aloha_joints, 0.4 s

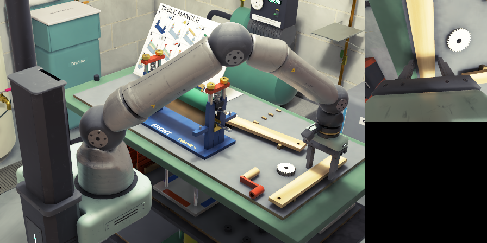R joints 51 47 23 84 -21 53 159, 524 -348 40, 0 0 -100, 1 100 0, 62. Torso joints 525. Base. Camera -645 -963 904, 62 61 -50, 71 -70 2
[0.885, 0.816, 0.405, 1.473, -0.366, 0.931, 2.773, 0.56, 0.525, 0.000, 0.000, 0.000]

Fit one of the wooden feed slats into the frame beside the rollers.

[0.884, 0.816, 0.404, 1.474, -0.366, 0.930, 2.774, 0.31, 0.525, 0.000, 0.000, 0.000]
